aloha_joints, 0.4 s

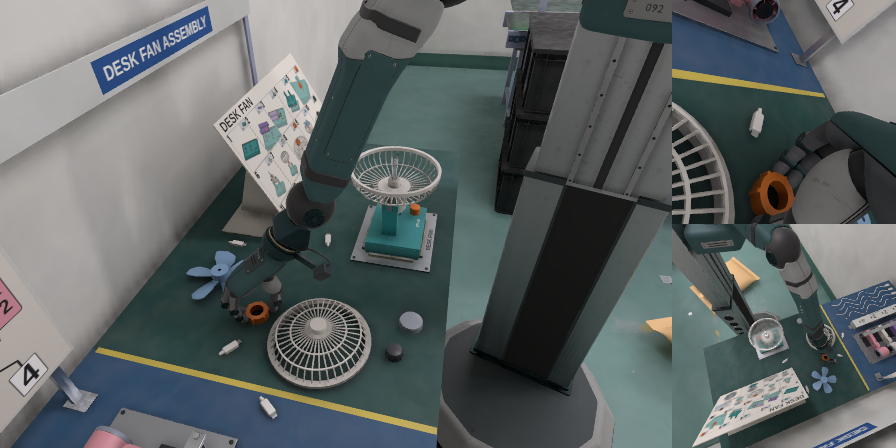R joints 48 98 58 -14 -9, 485 -451 17, -6 -7 -100, 76 -65 0, 38, tips 15 19 125, 21 72 126, 4 72 126. Torso joints 939. Base. Camera 819 -56 608, -65 -43 -63, -52 85 -4
[0.830, 1.717, 1.014, -0.240, -0.158, 0.39, 0.015, 0.019, 0.125, 0.021, 0.072, 0.126, 0.004, 0.072, 0.126, 0.939, 0.000, 0.000, 0.000]

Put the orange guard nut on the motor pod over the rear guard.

[0.831, 1.717, 1.014, -0.241, -0.159, 0.21, 0.016, 0.035, 0.121, 0.020, 0.062, 0.123, 0.004, 0.068, 0.124, 0.939, 0.000, 0.000, 0.000]
